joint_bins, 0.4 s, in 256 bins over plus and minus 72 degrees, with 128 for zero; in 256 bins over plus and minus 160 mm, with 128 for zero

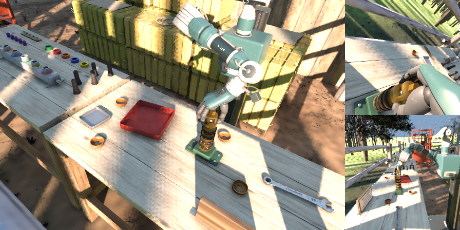R joints 122 -3 -111 86 95 -96 129, 522 100 183, 1 1 -100, 65 -76 0, 42, tips 15 20 125, 21 76 126, 4 78 126, -12 72 122, -27 74 109. Torso joints 583. Base. Camera 1125 300 731, -65 -40 -65, -56 83 5

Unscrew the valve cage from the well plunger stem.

124 146 137 152 102 148 90 67 129 139 125 127 121 127 129 123 127 128 128 128 128 127 128 128 128 128 128
